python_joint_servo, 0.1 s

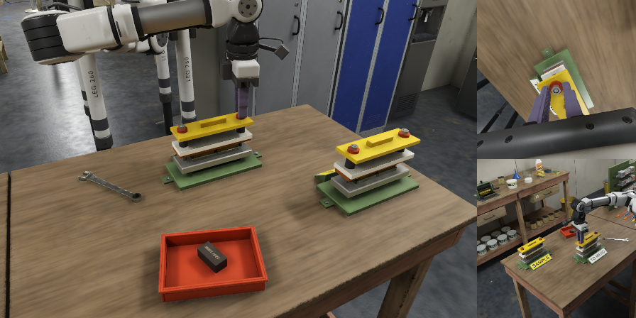R joints 47 100 -75 122 -73 97 2, 620 101 998, 0 0 -100, 97 -26 0, 22. Torso joints 613. Base. Camera 1266 -254 1343, -74 40 -55, 47 88 1
arm.servo_j([0.827, 1.751, -1.306, 2.121, -1.282, 1.699, 0.030])
arm.gripper.move(0.022)
torso.move(0.613)
base.move(0.000, 0.000, 0.000)

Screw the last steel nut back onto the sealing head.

arm.servo_j([0.824, 1.745, -1.303, 2.124, -1.289, 1.704, -0.454])
